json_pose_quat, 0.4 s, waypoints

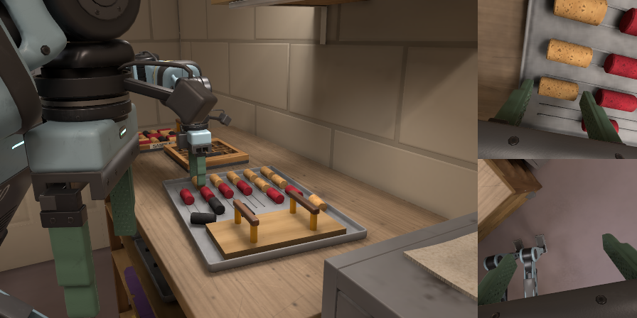R 403 -364 192, 0 0 -100, 0 -100 0, 110. L 426 271 36, 0 -1 -100, 33 -95 1, 60. Base. Camera 509 -666 369, 2 95 -30, 100 -3 -2
{"right": {"position": [0.403, -0.364, 0.192], "rotation": [0.000, 1.000, 0.000, 0.000], "gripper": 0.110}, "left": {"position": [0.426, 0.271, 0.036], "rotation": [0.003, 0.986, 0.166, -0.001], "gripper": 0.060}, "base": [0.000, 0.000, 0.000]}

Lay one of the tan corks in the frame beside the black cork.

{"left": {"position": [0.426, 0.271, 0.034], "rotation": [0.004, 0.986, 0.166, 0.000], "gripper": 0.044}}
